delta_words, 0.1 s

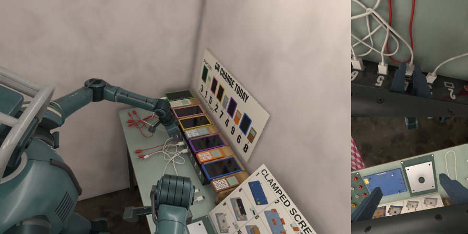R 33 598 223, 0 100 0, -33 0 94, 110. L 66 832 781, 33 94 12, -34 0 94, 15. Base. Camera 866, 6 67 74, 100 -9 0

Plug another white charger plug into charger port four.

L right 5 away 2 close 8 B500500500
